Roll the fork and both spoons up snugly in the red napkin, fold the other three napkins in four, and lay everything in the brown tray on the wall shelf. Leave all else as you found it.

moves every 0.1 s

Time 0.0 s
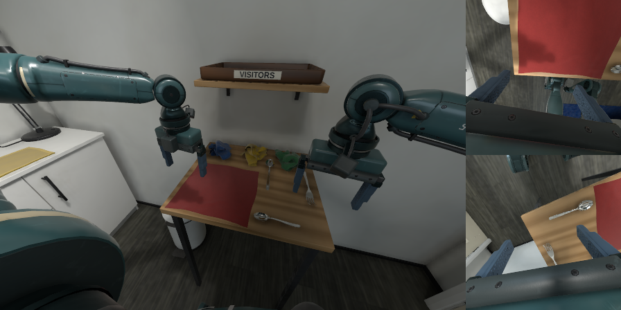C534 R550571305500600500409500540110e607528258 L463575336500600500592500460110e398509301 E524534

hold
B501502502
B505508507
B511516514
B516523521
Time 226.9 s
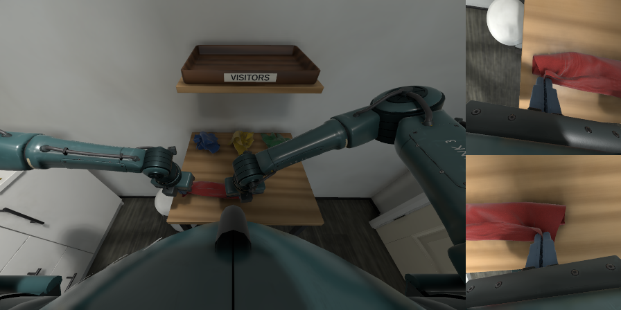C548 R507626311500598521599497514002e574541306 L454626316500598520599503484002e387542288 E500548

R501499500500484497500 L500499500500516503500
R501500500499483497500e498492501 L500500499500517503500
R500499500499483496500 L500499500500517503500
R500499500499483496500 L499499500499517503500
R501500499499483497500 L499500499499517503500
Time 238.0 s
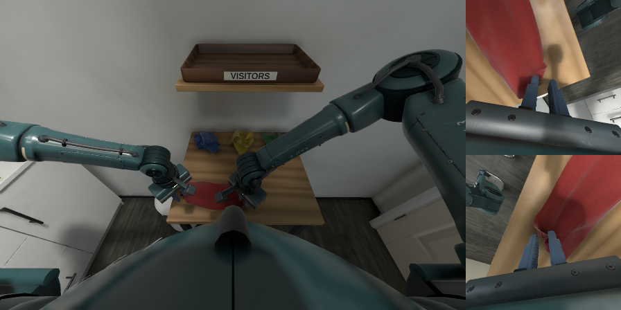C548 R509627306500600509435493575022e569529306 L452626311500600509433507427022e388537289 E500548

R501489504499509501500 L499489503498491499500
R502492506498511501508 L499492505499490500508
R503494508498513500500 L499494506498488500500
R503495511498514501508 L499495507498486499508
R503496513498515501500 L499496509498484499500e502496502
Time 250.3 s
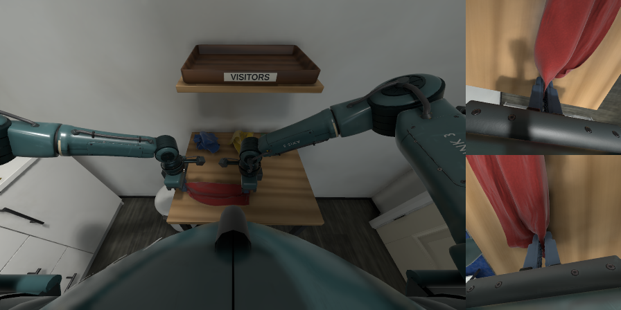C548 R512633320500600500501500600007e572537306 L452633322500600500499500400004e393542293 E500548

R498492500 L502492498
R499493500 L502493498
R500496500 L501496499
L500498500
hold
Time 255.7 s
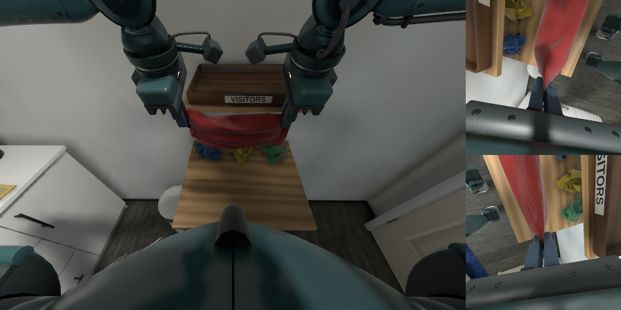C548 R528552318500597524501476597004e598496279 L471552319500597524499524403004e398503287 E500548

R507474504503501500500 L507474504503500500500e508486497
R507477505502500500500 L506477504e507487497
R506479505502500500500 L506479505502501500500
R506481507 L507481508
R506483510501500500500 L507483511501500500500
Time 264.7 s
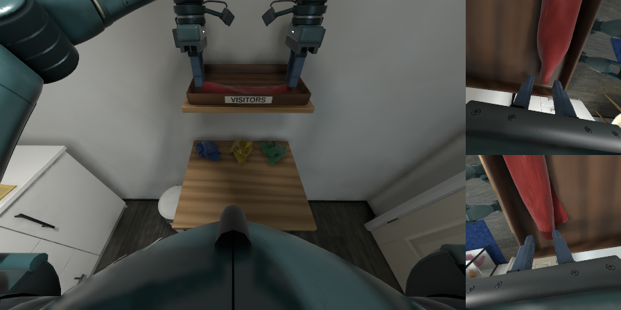C548 R540547358499600498502503600031e573494292 L475548359500600493498493400033e431510304 E500548

R502480493516499500500e529486478 L497479495514500500500
R502481490516500500500e529489477 L497480492514499500500
R502484483515500500500e529488474 L498484485513500500500
R501488477513500500500 L497487479512500500500
R501493474511500500500e525492475 L498490477510500500500
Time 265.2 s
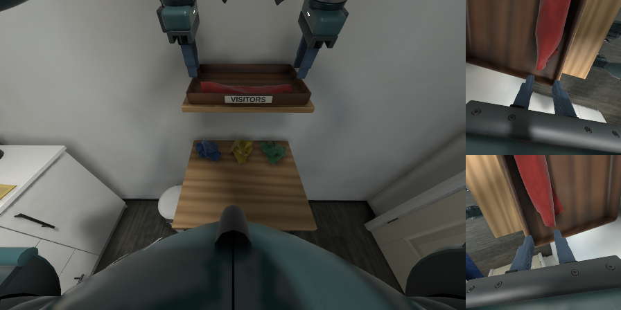C548 R541538350500597525501475597034e588486278 L474538353500598517499517402033e417502296 E500548

R501496477508500500500e523499482 L498493480507500500500
R500498487504500500500e514502491 L499497489503500500500
R500500496 L500499497501500500500
L500501500
hold
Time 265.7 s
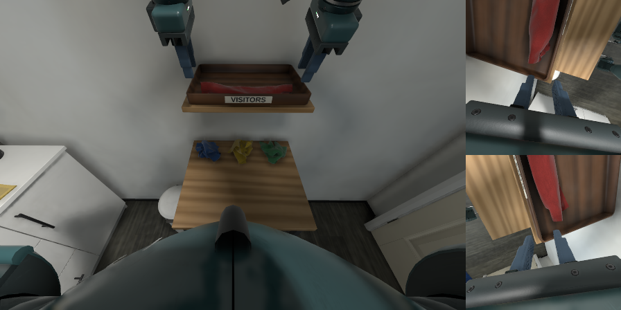C548 R541537344500595533501467595034e594486273 L473537347500597524499524403033e412500293 E500548

R500501497500500500497 L500501497
R501503486499499500497 L499503486500502500500
R501505473498499500500 L498506472501505501500
R501506462498499500500 L497507462501507502500
R501508457497498500500e520507486 L496509458501508502497
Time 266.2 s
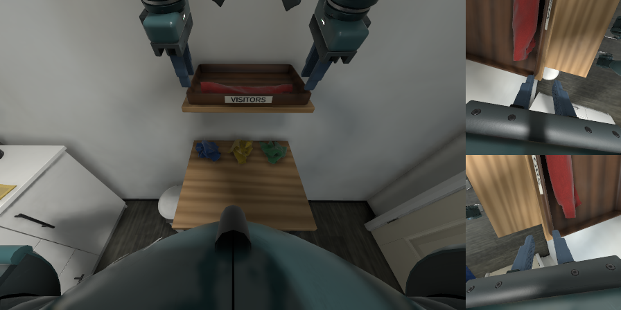C548 R542539334500595531500469595031e598486269 L472539338500597526493526404033e406500290 E500548

R502510461497498499500e519509489 L496511462501508502500
R502513470497498499497 L498513469502509503500
R501517479497498499500 L499518478502510504500
R501521486497497499500 L500523485502512504500e493504498
R501527491498497499500 L501530489503513505500
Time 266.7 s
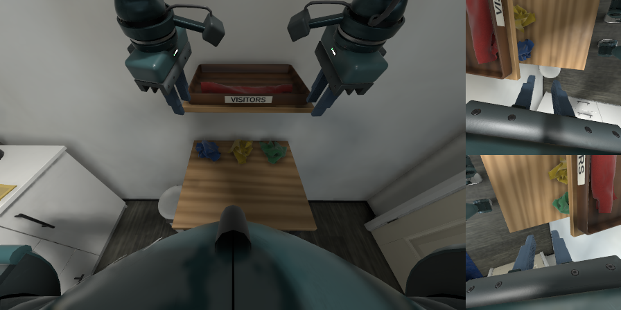C548 R542547320500596527496473596028e605490266 L471547323499596529474528408030e399502287 E500548

R501532492498497500500 L502535490504515505497
R502536493498496499500 L502541491504516506500
R502539494498496499497e502510507 L502545492504517506500
R501540495498496499500e500509509 L503546493504517506500e502515509
R501540495498496499500e502515513 L503546494504517506500e504514510
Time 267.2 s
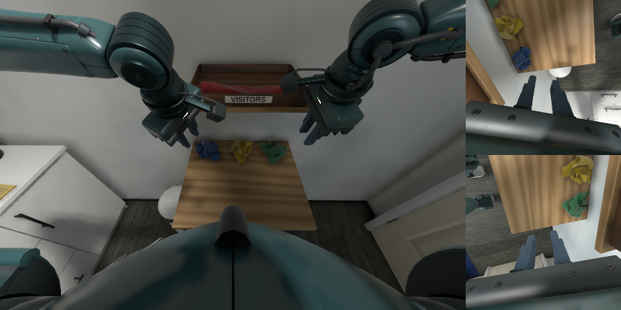C548 R543566316500597523489477597025e607495269 L472568319499593537446531422027e398509290 E500548

R501538496498496499500 L503544496504517506500
R501537498498496500500e503521515 L503542498505516506497
R501534500498496499500e504524515 L504539501506515507500
R501532500498495499497e502521513 L505537503506514508500
R502531501498495499500e501519512 L506536507506514508500
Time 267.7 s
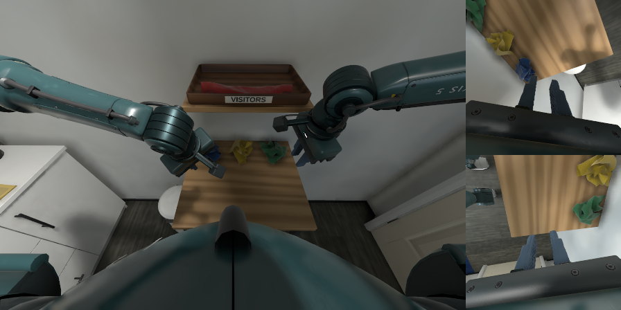C548 R543585315500598519481481596022e608506277 L474590318499589546422528444024e403518297 E500548

R501530502498496500500e503522511 L507536511507514508500
R501530502498496500500e502522511 L508536515507513508500
R502529502498495499500e499518510 L509535517507513508500
R502528503498495499500e498520510 L509533519506513508500
R501528503498495499500e500523509 L509532520506512507500
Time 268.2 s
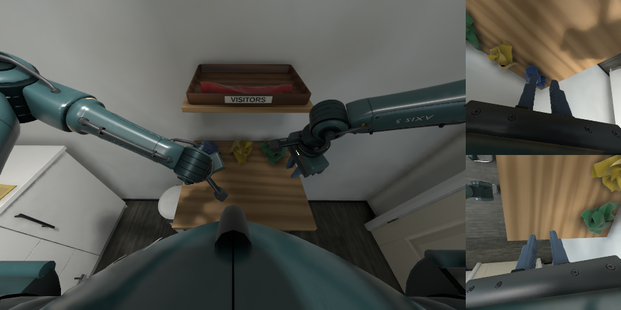C548 R544600316500599516473485595022e608517283 L479609326499583556408521468024e413527304 E500548

R501526503499495499500 L509529521505510506500
R500524503499495499500 L509527521504509505500
R500522503498495500500 L509525523502508505500
R499522503498494500500 L509523524500508505500
R499521504498494499500 L510521527499507505500e510516504
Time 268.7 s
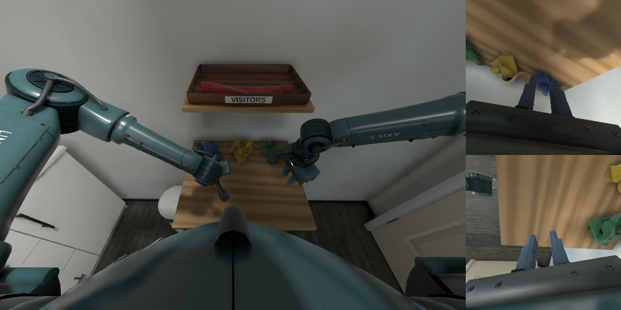C548 R544613318500599512464488592022e606525287 L484623338500580561402512485024e422535307 E500548

R499520504498494499500e495514507 L510520530499506504500e509520502
R498519505498494499500e497519506 L509519531499506503500
R498518505499494500500 L509517532499505503500
R498514505499494500500 L509514531499504503500
R498512504498494500500 L508512530499503502500e513514501
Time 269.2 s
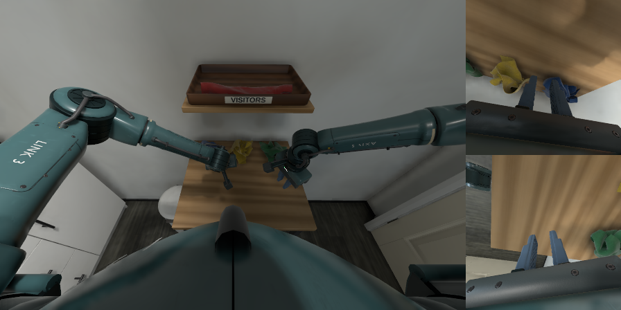C548 R544623321500600509454492588022e604532290 L489633354500581559400505494024e430543308 E500548

R498510504498495499500 L506509531499502501500e507518499
R498509504498495499500 L505507532499501500500
R498508505498495500500 L504505532499500500500
R498507505498495500500 L505505530499500500500
R498505504 L504503524499500500500
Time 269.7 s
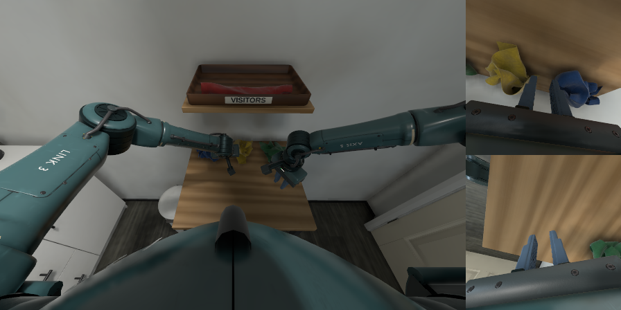C548 R542628323500600505445496584022e601535293 L492637370500582557400503495024e436550308 E500548

R498503502500498500500 L502502516
L501500508
hold
R500500501 L500500500
hold
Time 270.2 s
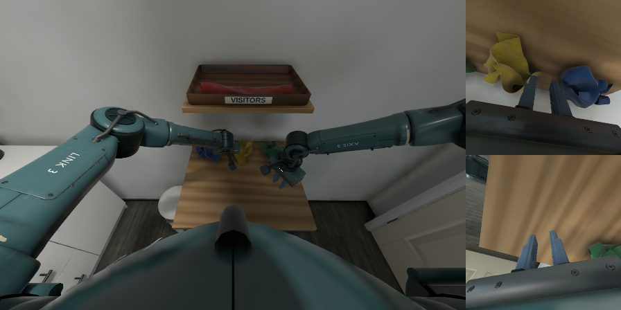C548 R542628324500600505444496583022e600535294 L493637375500583556400503495024e439552308 E500548

hold
hold
L502502509500501501497
L504505519501501502500
L505507523501502503500
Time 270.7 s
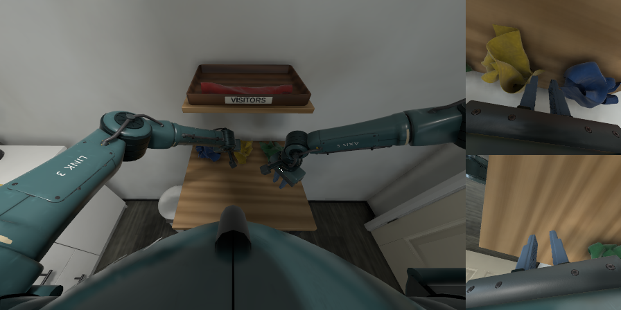C548 R542628324500600505444496583022e600535294 L494639380499582557400501496021e442554308 E500548

L504507521
L502508516501501501500
L501510511
L501510507
L501510505
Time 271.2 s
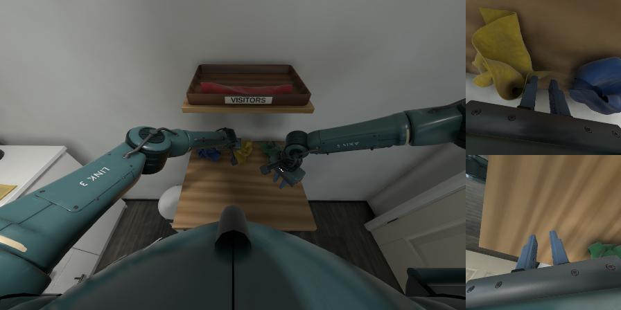C548 R542628324500600505444496583022e600535294 L495644386499582557400500498021e452562305 E500548

L500509503
L500508502
L499508501
L500507501
L500506500
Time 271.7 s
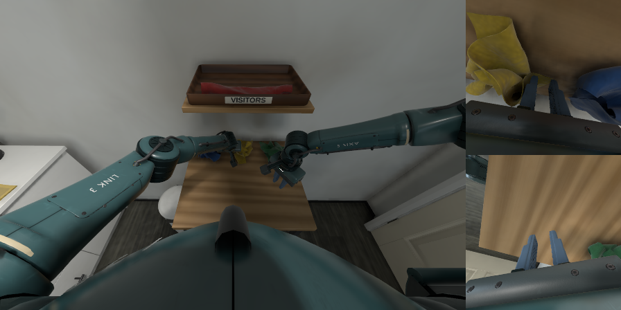C548 R542628324500600505444495583022e600535294 L495647387499582557400500498020e456566303 E500548

L500504500
hold
hold
L500504499500500501496
hold
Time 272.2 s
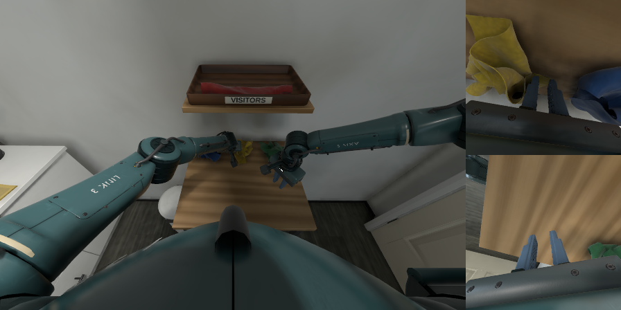C548 R542628324500600505444495583022e600535294 L495647387499582558400500498016e456567302 E500548

L499504500499500500497
L499504500499500500492
hold
L500503498500500500505
hold
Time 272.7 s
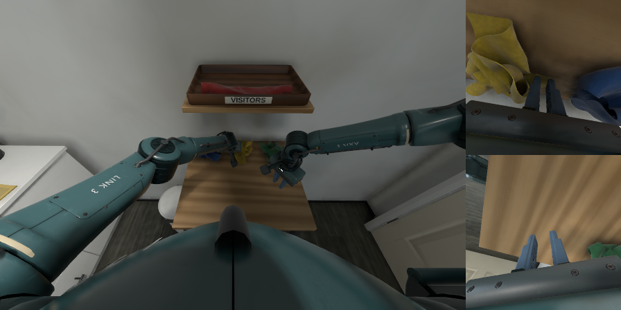C548 R542628324500600505444495583022e600535294 L495647387499581558400500498012e456567302 E500548

L499503499
hold
L499503499499499500497
hold
hold
L499503499
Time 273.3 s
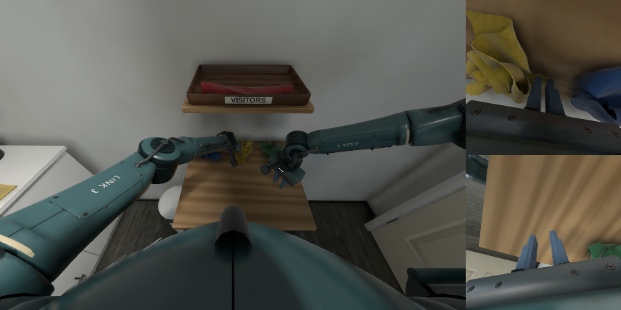C548 R542628324500600505444495583022e600535294 L495647387499582558400500497008e456567302 E500548

L499503499499500500497
hold
L500503499500500500506
hold
L499503499499500500497
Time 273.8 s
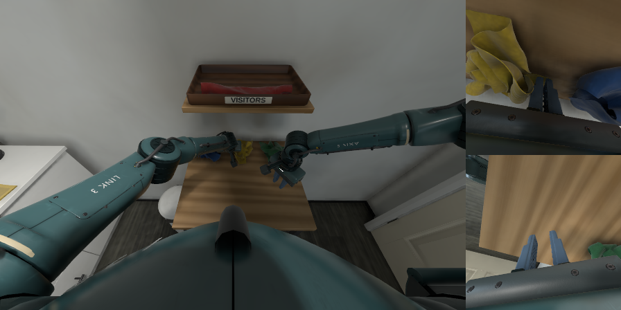C548 R542628324500600505444495583022e600535294 L495647388498581558400500497004e456567302 E500548

hold
L499503499
hold
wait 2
L500499499
L500495499500500500510
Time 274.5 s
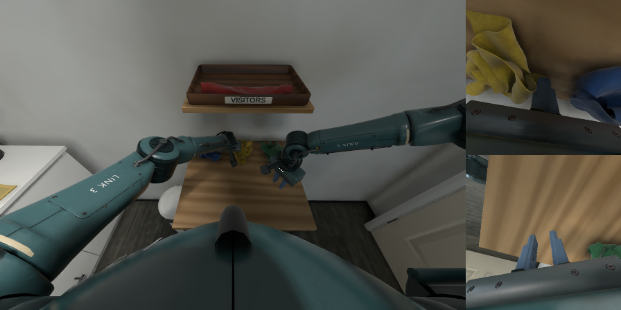C548 R542628324500600505444496583022e600535294 L495647387499582557400500498000e456567302 E500548

L499494500500500500509
L499495501500500500513
L501497502
L501497503500500500509
hold
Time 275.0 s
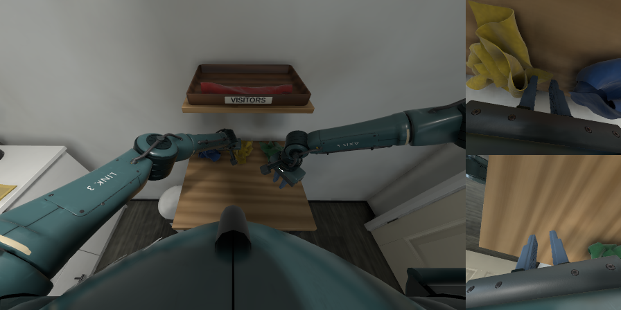C548 R542628324500600505444496583022e600535294 L494645388498582557400500498021e455565303 E500548

L500499501
hold
hold
hold
L503502504500500500503
L504504506
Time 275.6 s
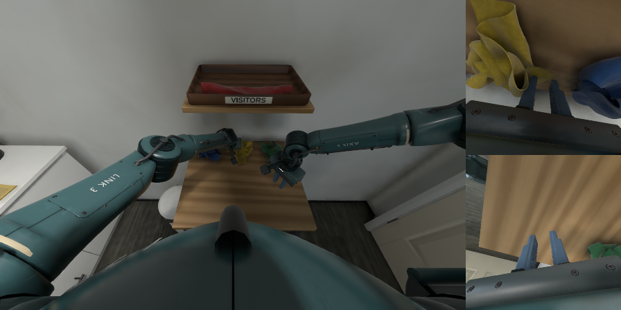C548 R542628324500600505444496583022e600535294 L495645389499582557400500498024e457566302 E500548

L503506504
L500506502
L500506500e511507494
L500505500e509506495
L500504500
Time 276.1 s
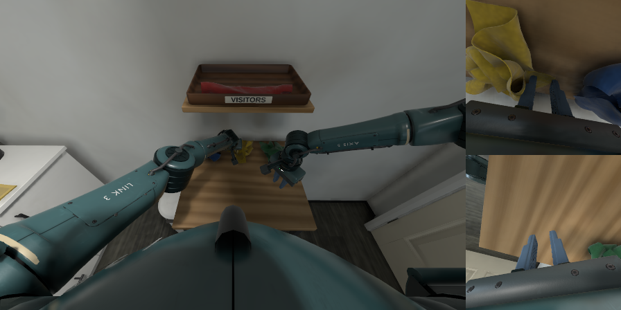C548 R542628324500600505444495583022e600535294 L496647390499582557400500498024e465570298 E500548

hold
hold
L499503499500500500496
hold
hold
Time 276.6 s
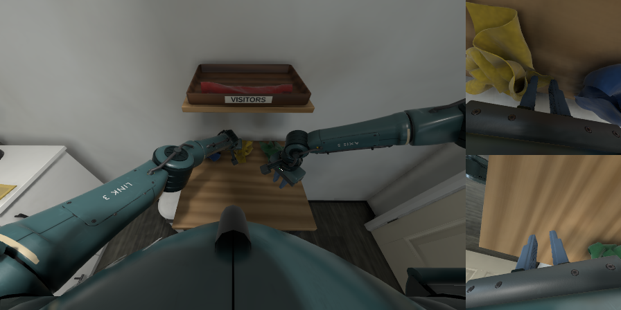C548 R542628324500600505444495583022e600535294 L496647390499582558400500498020e464570299 E500548

hold
L499503499499500501496
hold
hold
hold
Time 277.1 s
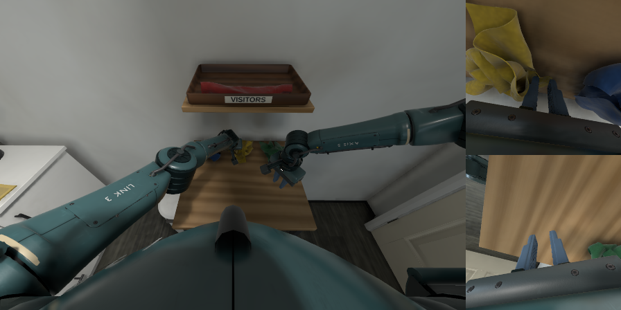C548 R542628324500600505444495583022e600535294 L496647390499582558400500498017e466570298 E500548

L499503499500500500497
hold
L498503498499500500497
hold
hold
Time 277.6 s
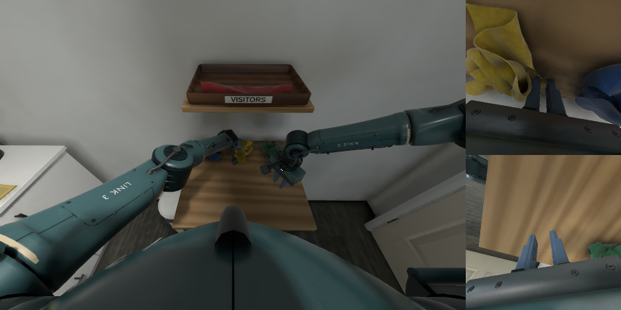C548 R542628324500600505444495583022e600535294 L496647390499582558400500498011e464570299 E500548

L498503499
L498503499499499500497
L498503499
L499503499500500501503
hold
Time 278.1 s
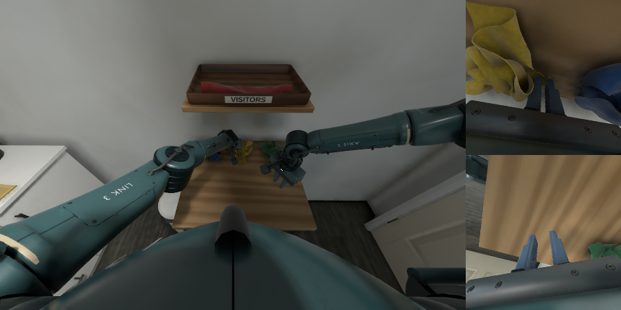C548 R542628324500600505444495583022e600535294 L496647390498582558400500498008e465570298 E500548

hold
hold
L499503499499500500497
L498503499
hold
L499503498500500500505
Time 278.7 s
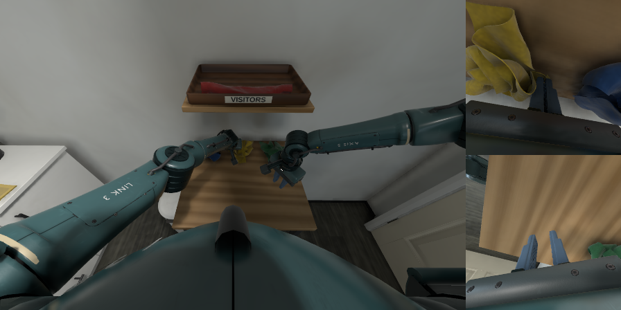C548 R542628324500600505444495583022e600535294 L495647390499582558400500498002e464570299 E500548

hold
L498503499499500500497
hold
hold
hold
hold
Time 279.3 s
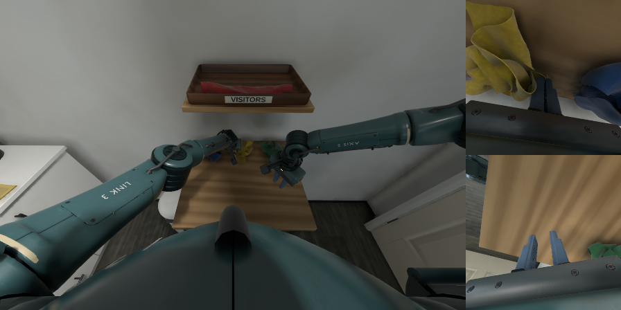C548 R542628324500600505444495583022e600535294 L495647390499582558400500498002e463570299 E500548

L499503499500500500504
hold
hold
L499503499499499500500
hold
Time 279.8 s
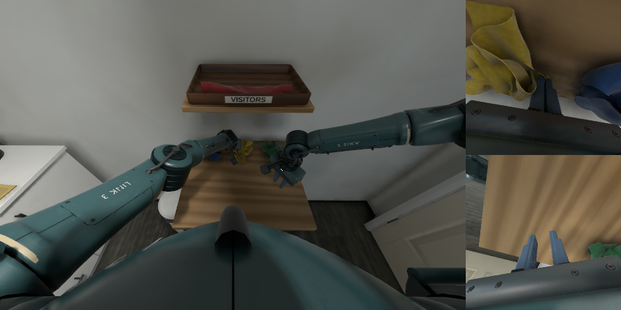C548 R542628324500600505444495583022e600535294 L495647390499582558400500498002e463570299 E500548

hold
hold
L500497498
L499491495500500500500
L497486493501500500500
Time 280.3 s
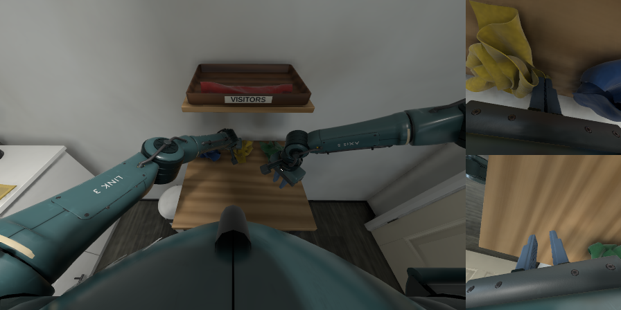C548 R542628324500600505444496583022e600535294 L495645389498581558400500497002e458567302 E500548

L496485490e474473515
L497487485499499500500e478474511
L497489478498498500500
L496490469497496500500
L495490463496495500500
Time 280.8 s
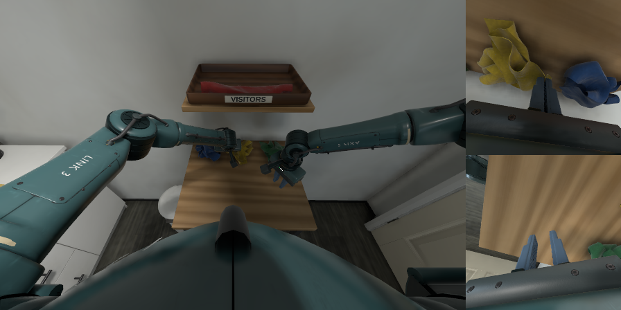C548 R542628324500600505444496583022e600535294 L493638378496582557400500494002e445553308 E500548

L495492461496494500500
L495494463496494499500
L494496467495493497500
L492497472495493495500e482491500
L491498475495491493500e481492499
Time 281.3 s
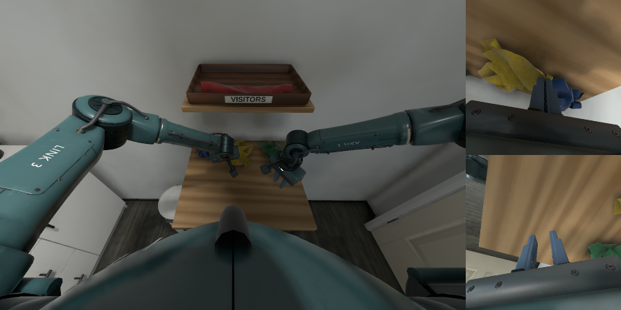C548 R542628324500600505444496583022e600535294 L489636360495587550402505482002e435547309 E500548

L489497477495490492500
L487498478494489491500
L486499479493489490500
L485499479493488489500
L485499479494488489500
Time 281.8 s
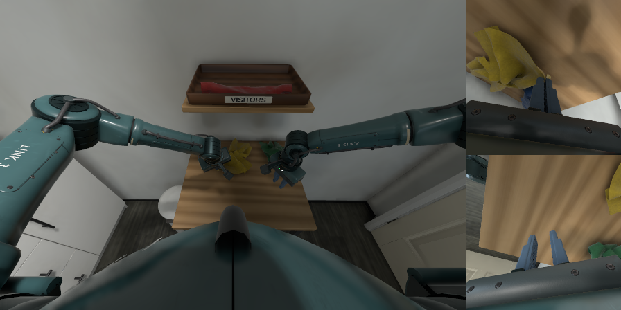C548 R542628324500600505444496583022e600535294 L482635349502592540410519461002e421545307 E500548

L485499478494488490500
L486500478494489491500
L486500477492488492500
L484501476491487494500
L483500475490486495500
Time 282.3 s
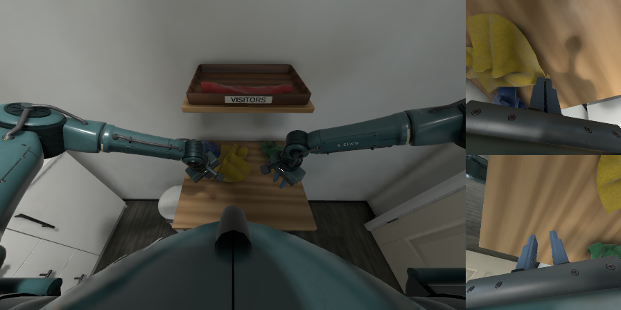C548 R542628324500600505444496583022e600535294 L474635337508596528424524439002e407546302 E500548

L482501473490486494500e477498488
L482501473490486494500
L482501474490486495500
L484501476491488495500
L487501480492490496500
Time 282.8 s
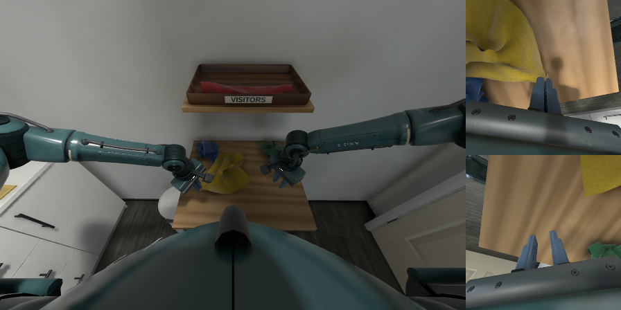C548 R542628324500600505444496583022e600535294 L464635323512598514444519419002e395546295 E500548

L490501485494492497500
L494500490496495498500
L497500495
hold
hold
hold
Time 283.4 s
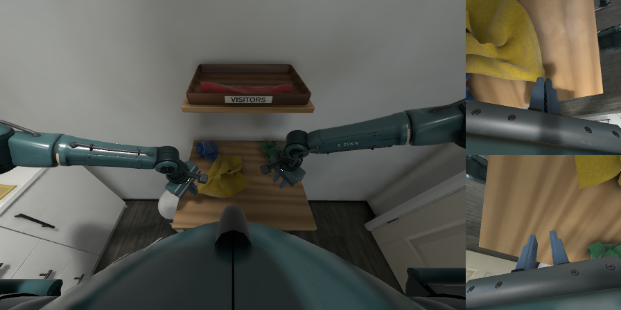C548 R542628324500600505444496583022e600535294 L462635320514599510449516415002e391546291 E500548

R492503502499494500500 L500500500500499500500
R484506505499489499500
R478508508499485499500
R476508510499484500500
R475509510499483500500
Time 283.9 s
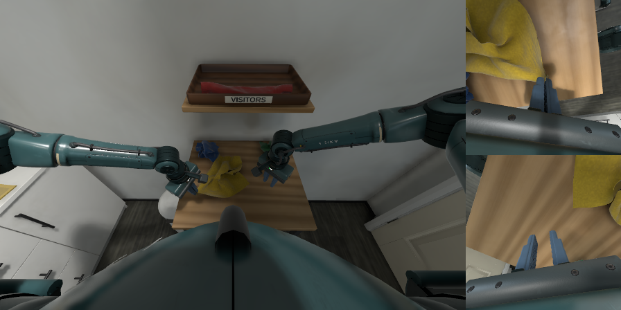C548 R533632328500600503427497568022e592538299 L462635320514599510450516415002e391546291 E500548

R475509510499482500500
R476510509499482499500
R479510509499484499500
R481512508499485500500
R483512508499485500500
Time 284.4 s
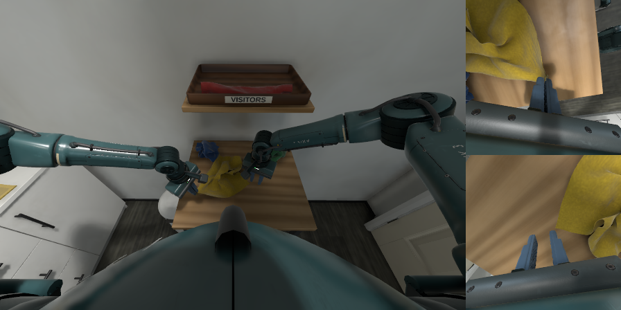C548 R521637332500600501410500543022e580543304 L462635320514599510450516415002e391546291 E500548

R483514507499484500500
R484514508500485500500
R485514507500486500500
R487513507500488500500
R490510504500491500500
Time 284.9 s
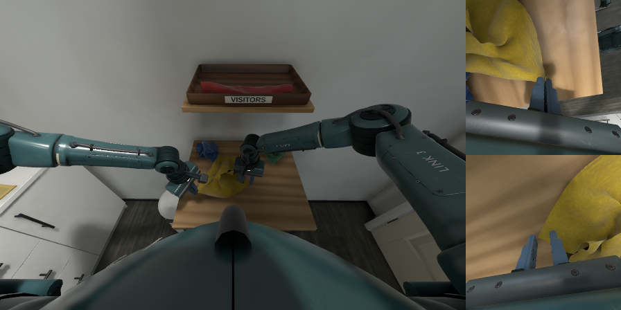C548 R514644336500600500402500519022e570550306 L462635320514598510450516415002e391546291 E500548

R494506503500494500500
R497503502500497500500
hold
R500500500
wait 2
R500502500
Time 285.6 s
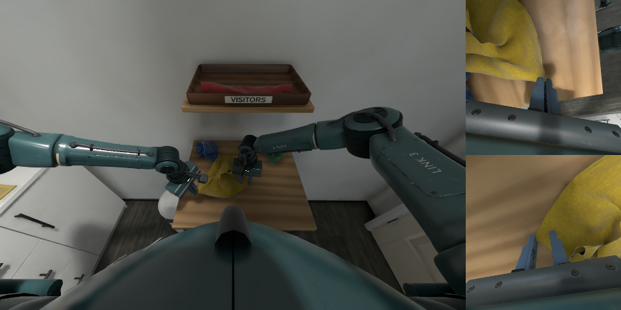C548 R513645337500600500401500515022e568551306 L462635320514598510450516415002e391546291 E500548

R501505501
R501507501
R500507500
R500506500
R500504501
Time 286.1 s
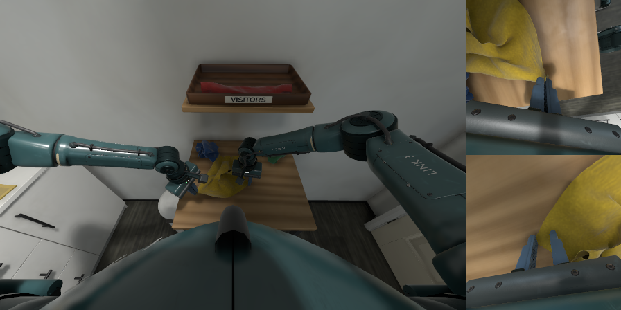C548 R513648337500600500401500515022e567553306 L462635320514598510450516415002e391546291 E500548

R500502501
R500502500
R501502500500500500495 L500501501
hold
hold
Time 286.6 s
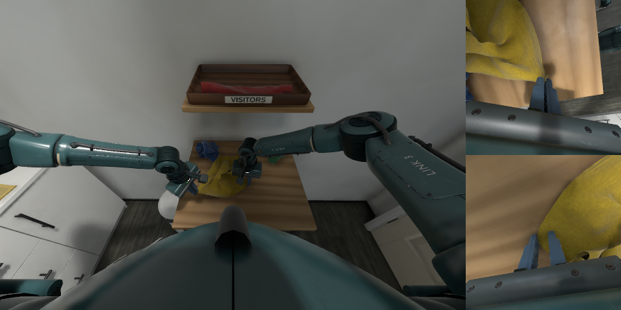C548 R513649337500600500401500515017e567554306 L462635320514598510450516415002e391546292 E500548

hold
R500502499500500500494
hold
hold
hold
R500502500499500500497
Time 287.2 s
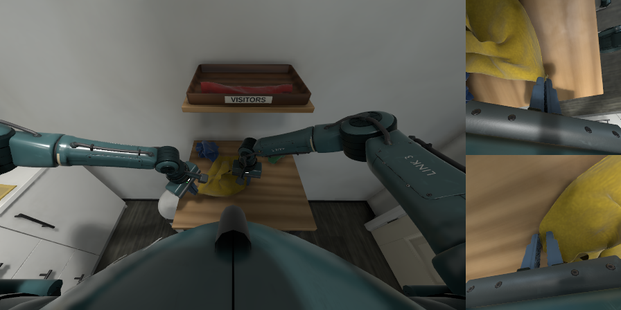C548 R513649337500600500401500515011e567554306 L462635320514598510450516415002e391546292 E500548

hold
hold
hold
R501502499500500500497
hold
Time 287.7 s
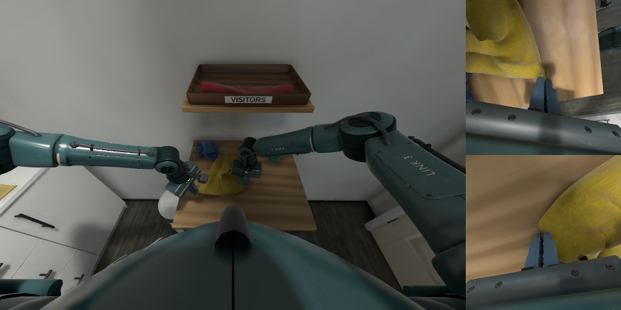C548 R513649337500600500401500515002e567554306 L462635320514598510450516415002e391546292 E500548

R501502499500500500505
R500502500500500500497
hold
L500500500
hold
hold
